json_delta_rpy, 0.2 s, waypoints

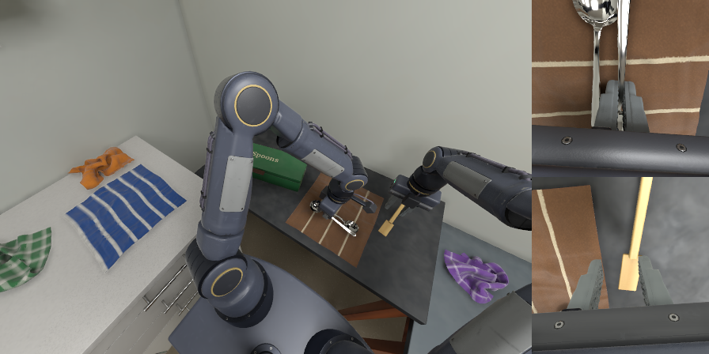R 531 -122 67, 0 0 -100, 1 -100 0, 36. L 404 52 31, 0 0 -100, -99 13 0, 5. Base. Camera 35 44 629, 50 36 -79, 58 -81 0

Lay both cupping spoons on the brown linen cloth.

{"right": {"position": {"x": 12.0, "y": -17.9, "z": 1.1}, "rotation": {"roll": -0.4, "pitch": -0.3, "yaw": -9.6}}, "left": {"position": {"x": -0.5, "y": 0.2, "z": -12.1}, "rotation": {"roll": -0.1, "pitch": -0.1, "yaw": 0.0}, "grip": 0.00}, "base": {"forward": -0.2, "left": -0.2, "turn_left": 0.0}}
